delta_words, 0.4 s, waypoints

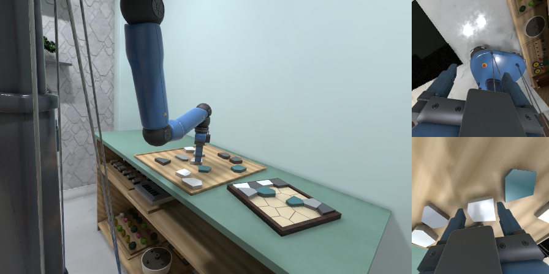R 0 331 986, 0 100 0, -5 0 -100, 67. L -645 315 846, 0 100 0, 100 0 6, 94. Base. Camera 1133, 2 23 97, 99 -11 0

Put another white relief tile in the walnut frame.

R down 9 close 18 L right 0 B500500500
